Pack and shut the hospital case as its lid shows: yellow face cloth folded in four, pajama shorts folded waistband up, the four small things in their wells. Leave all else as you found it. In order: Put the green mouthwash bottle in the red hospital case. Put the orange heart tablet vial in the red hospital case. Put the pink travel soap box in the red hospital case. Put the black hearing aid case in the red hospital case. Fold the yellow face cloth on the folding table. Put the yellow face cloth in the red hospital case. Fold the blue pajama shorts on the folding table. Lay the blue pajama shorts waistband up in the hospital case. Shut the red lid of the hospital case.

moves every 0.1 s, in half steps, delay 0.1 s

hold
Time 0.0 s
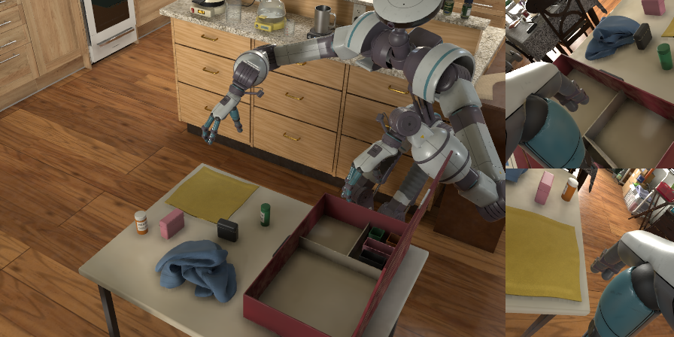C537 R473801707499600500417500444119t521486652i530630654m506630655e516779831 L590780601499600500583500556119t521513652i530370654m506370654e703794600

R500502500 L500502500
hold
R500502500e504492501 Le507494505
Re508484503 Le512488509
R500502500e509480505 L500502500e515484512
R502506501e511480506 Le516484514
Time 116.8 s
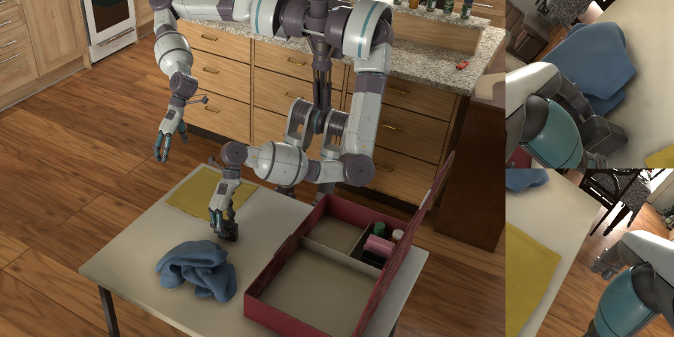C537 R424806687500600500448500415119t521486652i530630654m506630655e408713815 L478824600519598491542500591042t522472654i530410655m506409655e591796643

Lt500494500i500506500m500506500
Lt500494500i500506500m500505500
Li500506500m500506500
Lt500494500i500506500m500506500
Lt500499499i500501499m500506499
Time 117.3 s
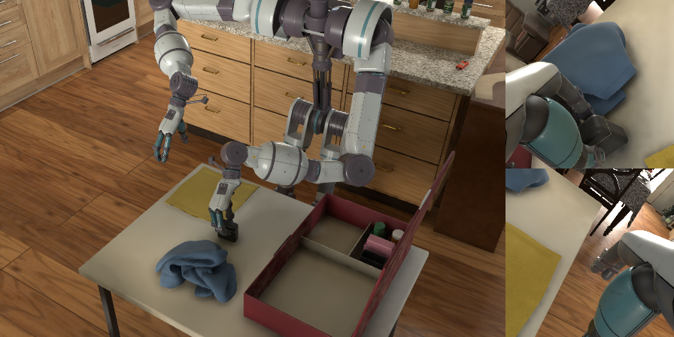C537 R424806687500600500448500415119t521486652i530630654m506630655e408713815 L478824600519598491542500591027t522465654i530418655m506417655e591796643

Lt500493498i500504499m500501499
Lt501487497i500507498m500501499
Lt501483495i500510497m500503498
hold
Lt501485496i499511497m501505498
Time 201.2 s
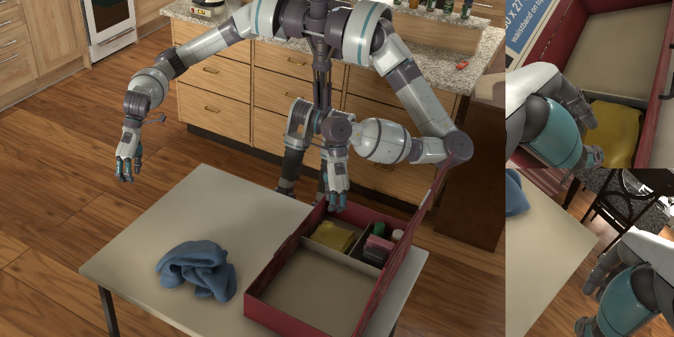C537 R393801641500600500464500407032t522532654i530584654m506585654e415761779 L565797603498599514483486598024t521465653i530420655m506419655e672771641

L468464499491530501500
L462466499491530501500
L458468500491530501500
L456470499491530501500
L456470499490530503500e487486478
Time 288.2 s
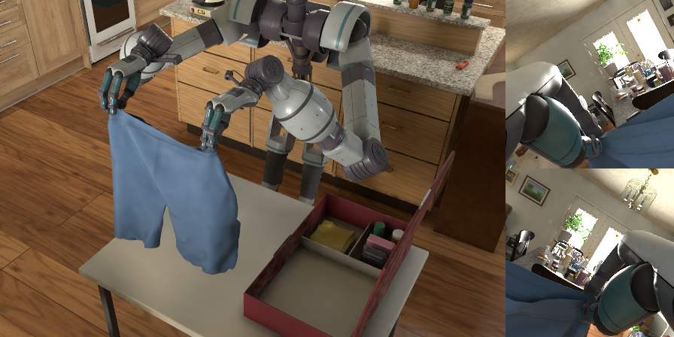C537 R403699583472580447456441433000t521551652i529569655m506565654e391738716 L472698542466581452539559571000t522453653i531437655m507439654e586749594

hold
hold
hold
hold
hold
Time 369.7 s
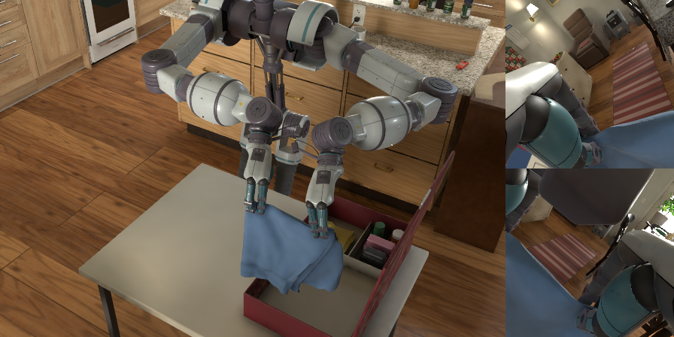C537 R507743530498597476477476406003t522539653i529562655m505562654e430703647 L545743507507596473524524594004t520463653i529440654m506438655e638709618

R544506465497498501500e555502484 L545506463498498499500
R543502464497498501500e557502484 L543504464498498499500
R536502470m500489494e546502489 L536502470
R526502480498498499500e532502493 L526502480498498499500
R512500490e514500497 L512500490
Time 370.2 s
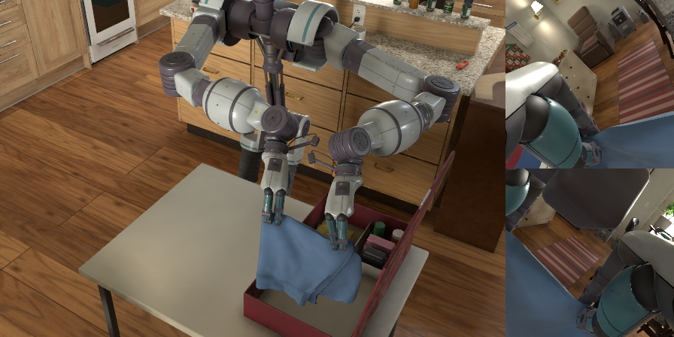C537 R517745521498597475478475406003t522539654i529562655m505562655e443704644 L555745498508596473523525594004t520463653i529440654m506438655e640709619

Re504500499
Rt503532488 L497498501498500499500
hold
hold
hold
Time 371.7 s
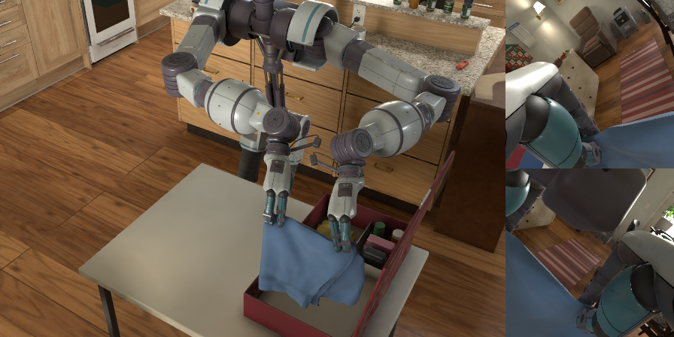C537 R517745521498597474478475406003t522539654i529562655m504562654e443704644 L555745498508596472522526594004t520463653i529440654m506438655e640709619

hold
hold
hold
hold
hold
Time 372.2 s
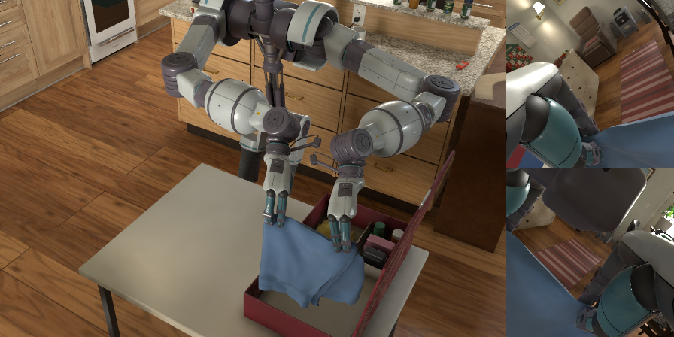C537 R517745521498597474478475406003t522539654i529562655m504562654e443704644 L555745498508596472522526594004t520463653i529440654m506438655e640709619

hold
hold
hold
hold
hold
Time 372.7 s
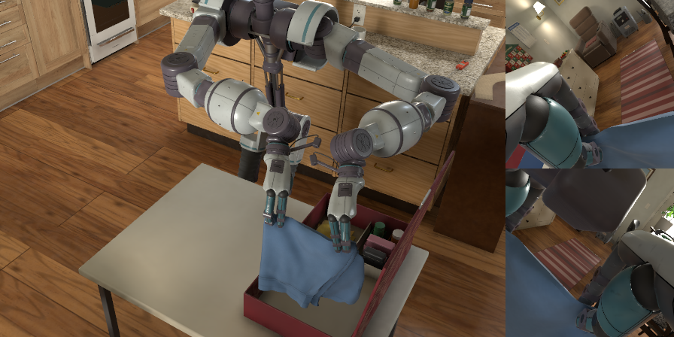C537 R517745521498597474478475406003t522539654i529562655m504562654e443704644 L555745498508596472522526594004t520463653i529440654m506438655e640709619

R502504505 L502504505
R505512510 L507512511
R508520518 L511520517
R512524521 L514524520
R513528522497500501500 L513526522
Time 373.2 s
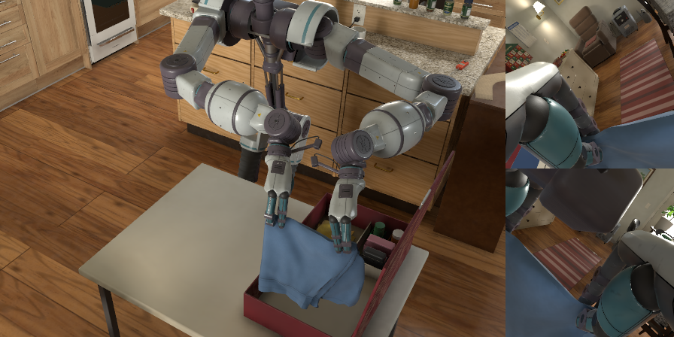C537 R519748524498597474478474406003t522539653i529562655m504562654e442706644 L557748501508596472522526594004t520463653i529440654m506438655e642708621

R512530519 L512530519
R508534513e497512501 L508534513
R504536508 L504536506
R501538503 L501540503
R498538499 L499538497
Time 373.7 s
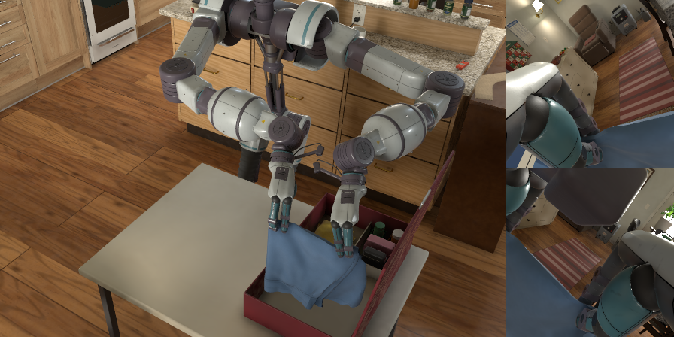C537 R520757527498596473478473406003t522539653i529563655m504562654e441711645 L559757504508596472522526594004t520463653i529440654m506438655e645708624

R497536497 L498536495
R496536494 L494534494
R493534489 L491532488
R489530483 L491532484
R488528481e509508499 L490532481e483510483
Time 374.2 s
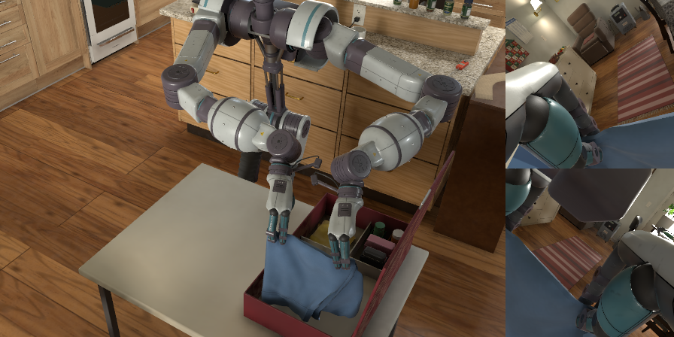C537 R519766524497596473478474406003t522539653i529563655m504562654e443716645 L557766501508596472522526594004t520463653i529440654m506438655e642712622

R488530481e509508499 L488530481
R487530483e508512501 L488528481
R490532488e508516501 L492532487
R499532497 L498534499
R505530508500500500500 L507530509
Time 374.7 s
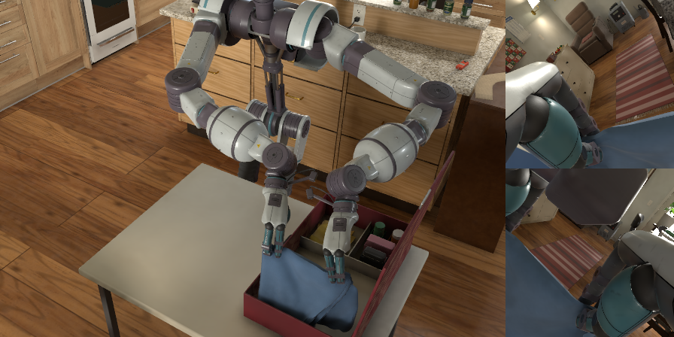C537 R517775521498596474478474406003t522539653i529563655m504562654e445719645 L555775497508596472522525594004t520463653i529440654m506438655e639714619

R512528521 L512526519
R514524526 L516524525
R515522529 L518522528
R516522527e495526507 L515522529
R516524527e498540510 L516524527
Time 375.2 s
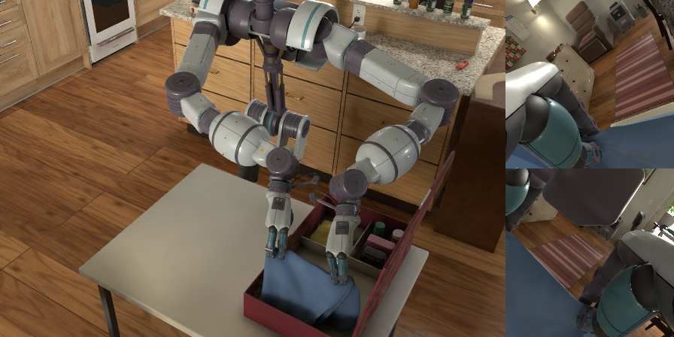C537 R520781527498596473478474406003t522539653i529563655m504561654e444725646 L558781503508596472522526594004t520463653i529440654m506438655e643714622

R516524525503500499500e501538509 L515524524503500499500
R516522525 L515524524
R516524525 L516524525
R516526525502500501500 L516524525
R516524525 L515522524502500501500
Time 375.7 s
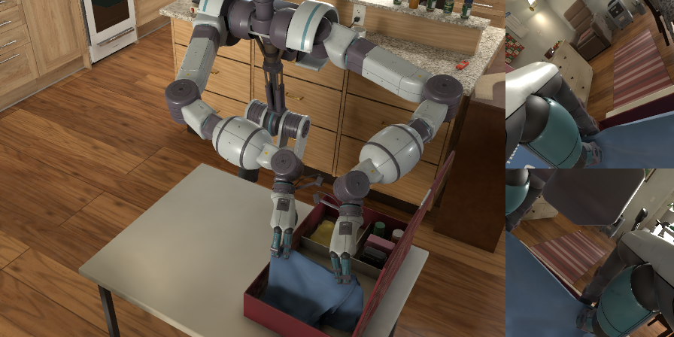C537 R524788533498597475478475406003t522539653i529563655m504561654e444732648 L562788510509596473522525594004t520463653i529440654m506438655e646712626

R512518519 L512518519
R507514515 L510514514
L505508508
hold
L500500500
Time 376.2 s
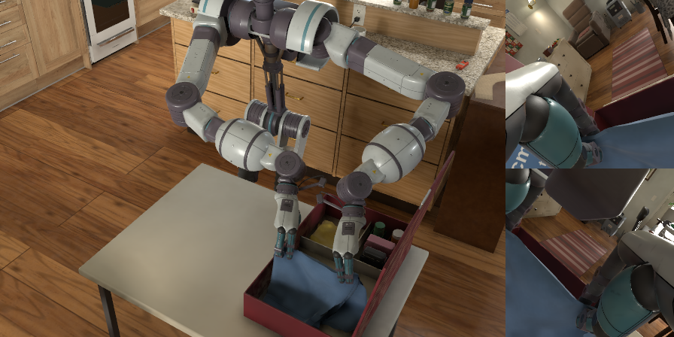C537 R526791536498597475478475406003t522539653i529563655m504561654e444734649 L564791513508596473522524594004t520463653i529440654m506438655e648711628

hold
hold
hold
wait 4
R504506506 L502504505
R509512512 L507512511
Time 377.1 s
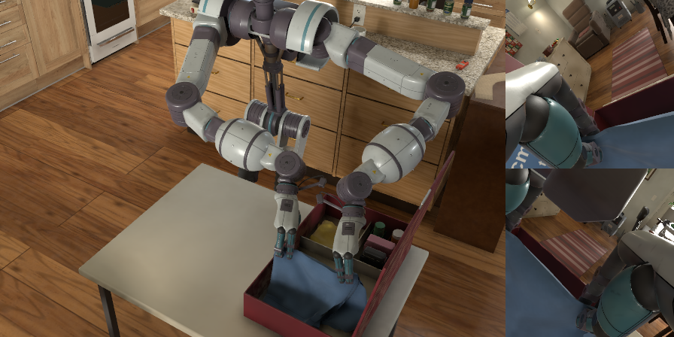C537 R526791536498597475478475406003t522539653i529563655m504561654e444734649 L564791513508596474522524594004t520463653i529440654m506438655e648711628

R512520519e501526509 L512520519
R513522524502498501500e503542514 L515524524
R514528526 L516528527503498499500
R516528527 L516528527
R516528527501500498500 L516526525
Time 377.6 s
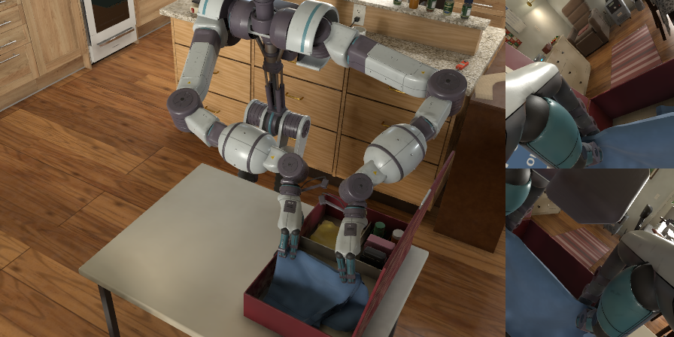C537 R530797542498597476479476405003t522539654i529562655m504561654e445742652 L568797519509596475522523595004t520463653i529440654m506438655e650710630

R516528527 L516528525
R516530527 L516528525
R516528525502500501500 L516528527
R515528524e509530512 L516528527503500499500
R516526525502500501500e510544519 L516526525
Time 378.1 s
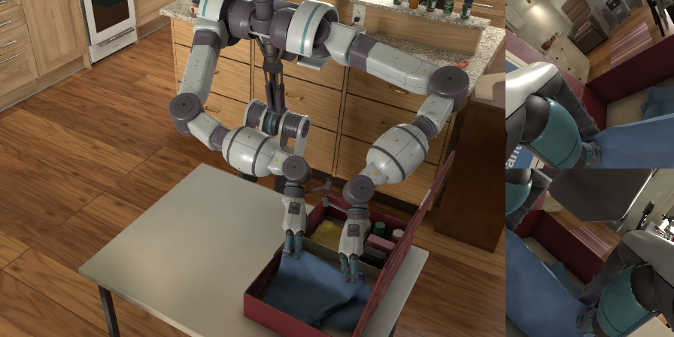C537 R534804549499597477479477405003t522539654i529562655m504561654e446748654 L572805526509596475522523595004t520463653i529440654m506438655e653708633

R517528529 L516526527
R516526527 L516526527
R516524527500500500500 L516524527
R518528528503500499500 L518528528
R518528528 L518528528503500499500
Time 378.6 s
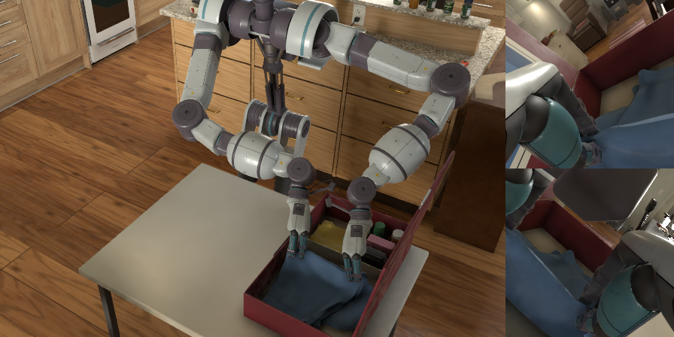C537 R538812556499598478479478405003t522539654i529562655m504561654e448756658 L576812533509597476522522595004t520463653i529440654m506438655e655706635

R518526528e510532519 L518526528
R517526529e514546526 L518526528
R517526529e513542524 L518526528
R516526527 L518526528
R516526527 L518524528
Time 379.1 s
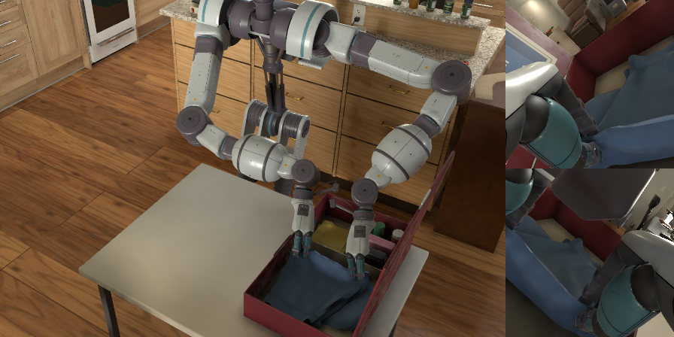C537 R542818563499598479479479405003t522539654i529563655m504561654e451765663 L581818540510597477522521595004t520463653i529440654m506438655e656705637

R518526528 L518524528
R518524528e512530519 L518524528
R515518522e515534524 L515522524
R510514519e513532522 L508514518
R505506510e506518513 L504506508
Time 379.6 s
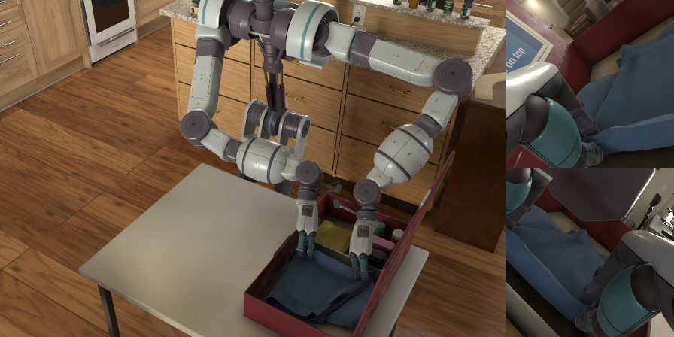C537 R546824569499598479479479405003t522539654i529563655m504561654e453772667 L584824546510597476522521595004t520463653i529440654m506438655e657704638

R502504505
L500500500
hold
hold
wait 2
R496488494 L495488496
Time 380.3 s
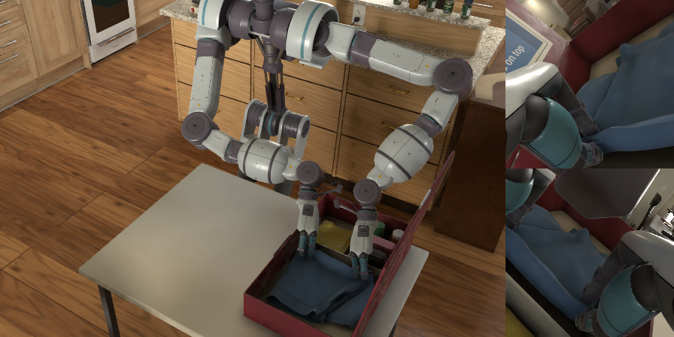C537 R546824570499598479479479405003t522539654i529563655m504561654e454773668 L585824546510597477522521595004t520463653i529440654m506438655e657704638

R490474488 L491476490
R483458481 L485458482
R478448477 L480448478
R477442475e481470482 L478442473497500501500
R478442473498500499500e481468481 L480444474
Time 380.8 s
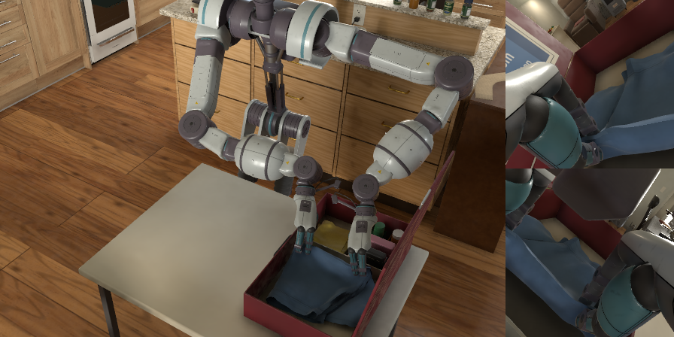C537 R542814565499598479479479405003t522539654i529563655m504561654e451769665 L581814542509597476522521595004t520463653i529440654m506438655e657702639

R480442474497500501500e485470482 L480444474
R482442474e489472483 L480442472
R482440472497500501500e485460476 L482440472497500501500
R483442471e478440467 L483440471
R483442471e479440469 L482442472497500501500
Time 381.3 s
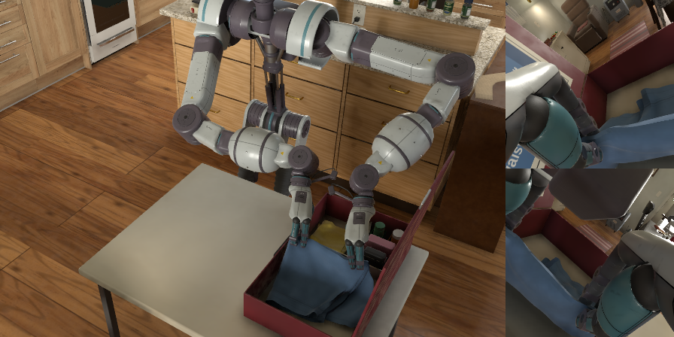C537 R538799558498597477479477405003t522539654i529563655m504561654e447758659 L576799535509596475522523595004t520463653i529440654m506438655e658700639

R483440471498500499500e485448478 L481440470
R482442472498500499500e482440474 L482442472498500499500
R482440472497500501500e480434474 L482442472498500499500
R482440472497500501500e487446478 L482442472497500501500
R484440475e490458486 L484440473496500501500
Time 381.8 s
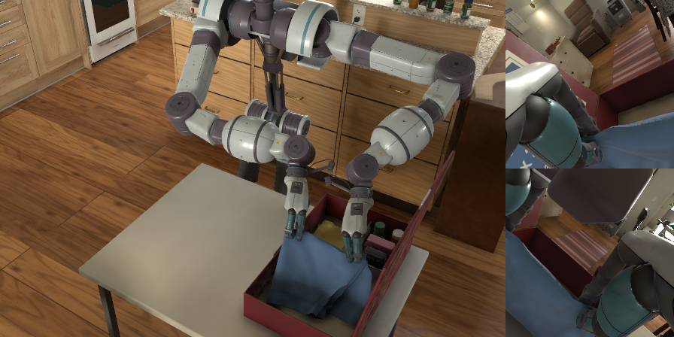C537 R533784550498597475479475406003t522539654i529563655m504561654e443744653 L571784527508596473522524594004t520463653i529440654m506438655e657700638

R484438475498500499500e486440480 L486438474
R484438475497500501500e484430479 L485438476
R484436475497500501500e489442483 L484438475497500501500
R485440478497500501500e493456489 L484440475496500501500
R485438478e490438488 L485438476
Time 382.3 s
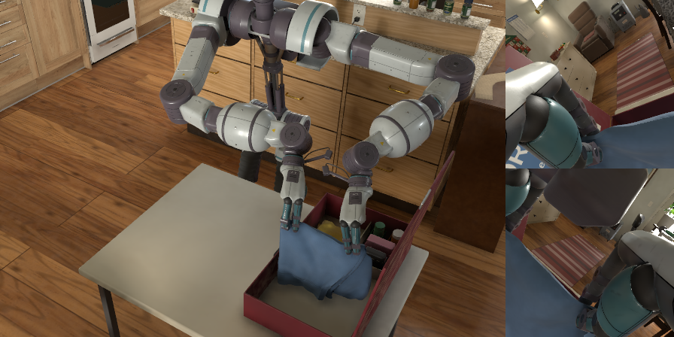C537 R529769544498596473479473406003t522539653i529563655m504561654e440730649 L567769521508595471522527594004t520463653i529440654m506438655e655701636

R485436478496500501500e488430487 L485438478496500501500
R484436475e491444490 L485438478
R485442478497500501500e495458492 L485442478
R482440472497500501500e495438492 L482440472496502501500
R481442470496500501500e494432494 L482444468
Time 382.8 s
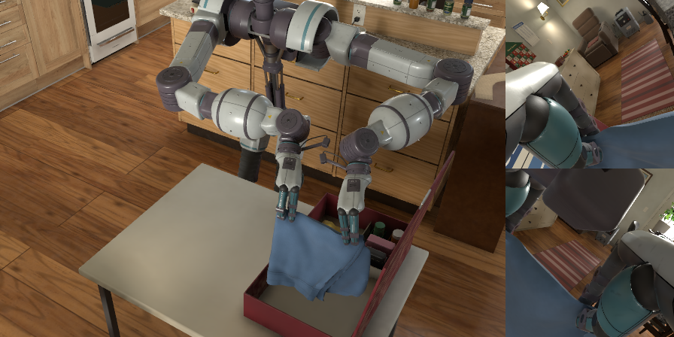C537 R525753537497596471479471407003t522539653i529563655m504561654e438715646 L563753514507595468522529593004t520463653i529440654m506438655e653702633

R476450461496500501500e497450497 L477450462496500501500
R473462458496500501500e499474497 L473460456494500500500
R469466451494500500500e501484498 L468468452493500502500
R469468451493500502500e503484499 L468468448493500502500e466516464
R468470448493500502500e505486498 L468470448493502502500
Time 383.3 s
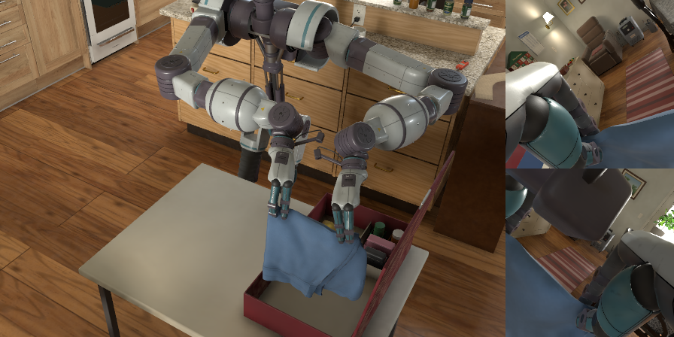C537 R518743526496594467479467408003t522539653i529563655m504561654e438706645 L556743503506593465522533592004t520463653i529440654m506438655e645707624

R467476450493500502500e508490496 L470476449492502499500
R466484447491500501500e508494496 L468486448491500501500
R466490445491500501500e511496498 L466490445491500501500
R463500444491500501500e514502497 L465500445493500502500
R463504444491500501500e516506497 L465504443493502502500
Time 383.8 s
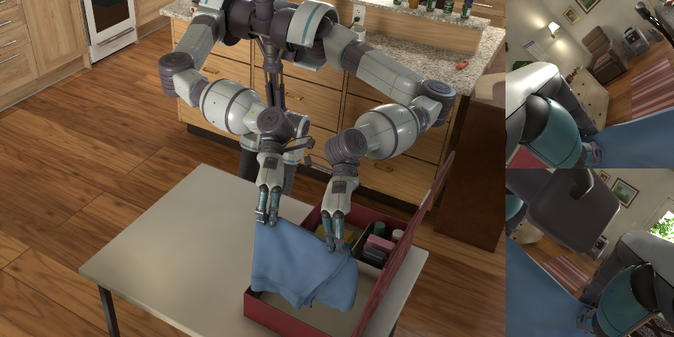C537 R510739512495592461480461410003t522539653i529563655m504561654e441704644 L548739489505591459523539589004t520463653i529440654m506438655e635713615

R465506445491500501500e518508496 L465506443491502501500
R466508445493500502500e524506494 L466504445491500501500
R466508445493500502500e528506493 L466506447491500501500
R466506447491500501500e530506494 L468504448
R471502456e529504498 L471502456494500500500
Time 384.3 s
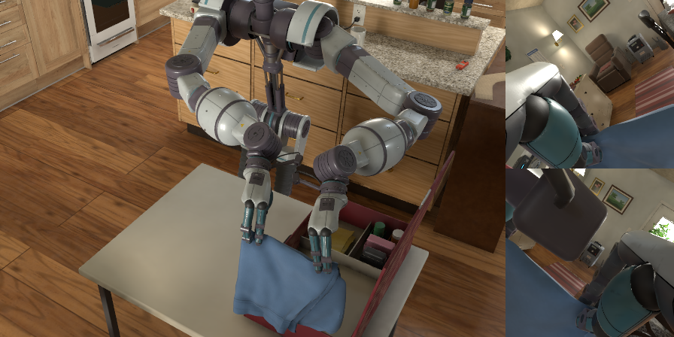C537 R501740497494590456480456412003t522539653i529563655m504561654e448705643 L539741474503589454523544587003t520463653i529440654m506438655e622718606

R477504468496502501500e522504497 L480502467494500500500
R488502485496500501500e511504498 L489504483
Re501504498
R500494500497500501500
R501502503
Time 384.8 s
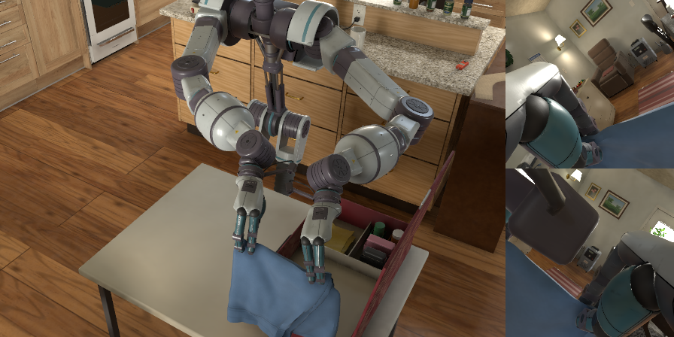C537 R498740493494589454480454414003t522539653i529563655m504561654e451706643 L536741469503588452523546586003t520463653i529440654m506438655e618719604

hold
hold
L500498500
hold
hold
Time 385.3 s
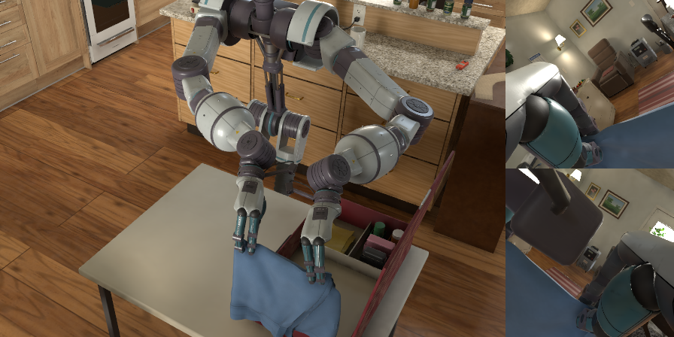C537 R498741493493589454480454414003t522539653i529563655m504561654e451706643 L536741469503588452523546586003t520463653i529440654m506438655e618719604

hold
hold
hold
hold
hold
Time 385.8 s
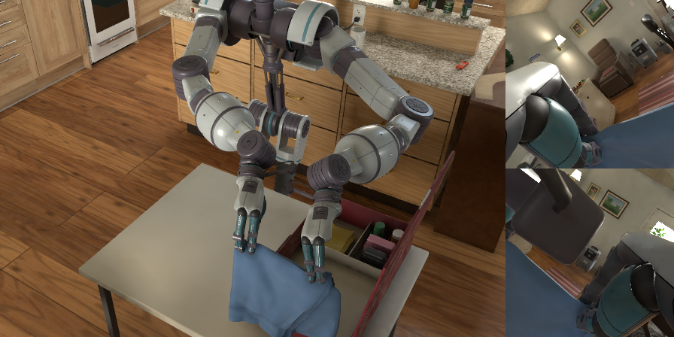C537 R498741493493589454480454414003t522539653i529563655m504561654e451706643 L536741470503588452523546586003t520463653i529440654m506438655e618719604

hold
hold
hold
hold
hold
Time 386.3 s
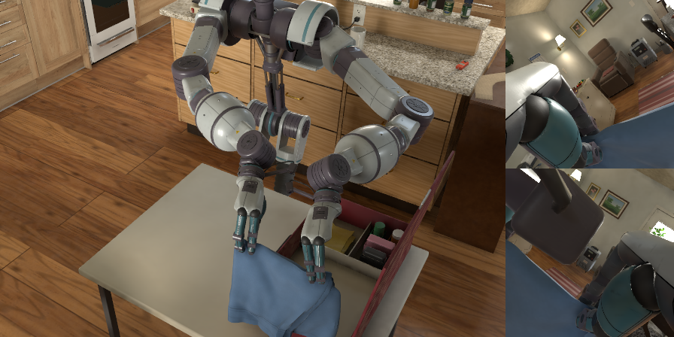C537 R498741493493589454480454414003t522539653i529563655m504561654e451706643 L536741470503588452523546586003t520463653i529440654m506438655e618719604

hold
hold
hold
hold
hold
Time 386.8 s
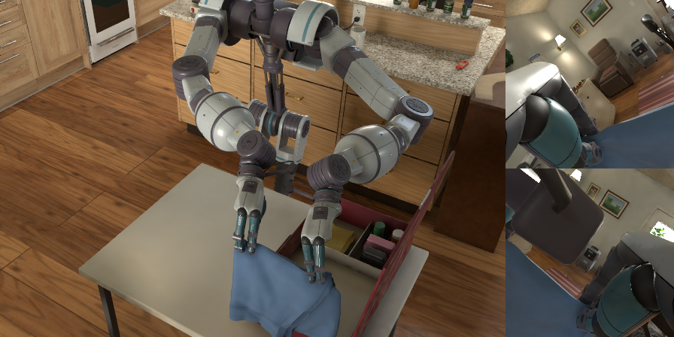C537 R498741493493589454480454414003t522539653i529563655m504561654e451706643 L536741470503588452523546586003t520463653i529440654m506438655e618719604

hold
hold
hold
hold
hold
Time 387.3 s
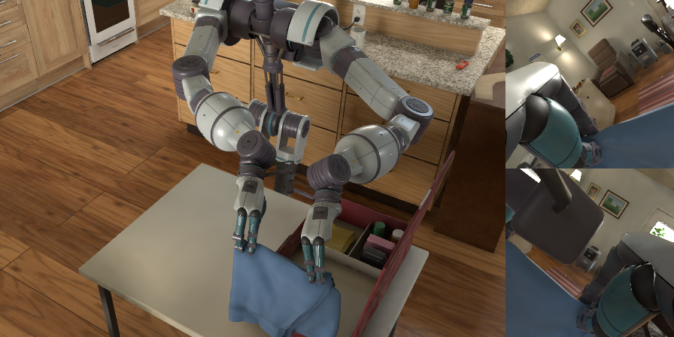C537 R498741493493589454480454414003t522539653i529563655m504561654e451706643 L536741470503588452523546586003t520463653i529440654m506438655e618719604

hold
hold
R499510502 L500510500
R499522502 L500522500
R498538499 L500538500
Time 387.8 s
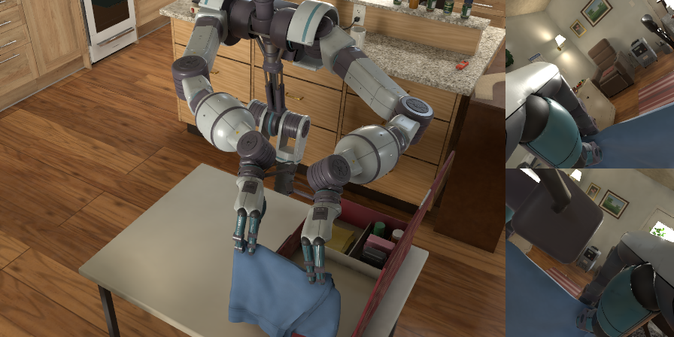C537 R498743493493589454480454414003t522539653i529563655m504561654e451707643 L536743470503588452523546586003t520463653i529440654m506438655e618720604

R499544497 L500544500
R500550500 L500550500
R500550500e504522501 L500550500
R499550502e506522502 L500548500497502501500
R501548503e506524502 L499550502
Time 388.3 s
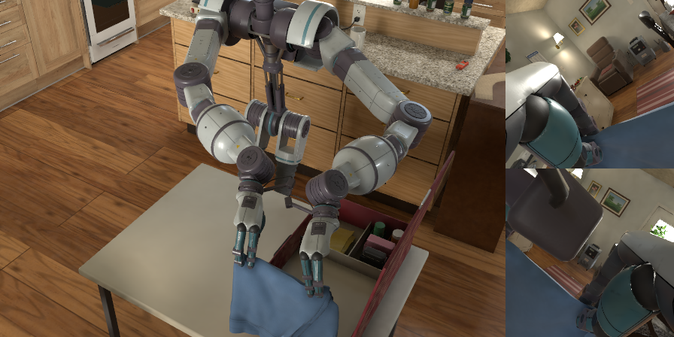C537 R498756492493589454480454414003t522539653i529563655m504561654e453714643 L536756469503588452524546585003t520463653i529440654m506438655e618724605

R505548508e501526503 L504548508
R509548516e494526504 L509548516503500499500
R514538526502500501500e485520505 L516538525
R519526535504500499500e481514506 L520528533504500499500
R524524540e477514505 L524522540504498499500
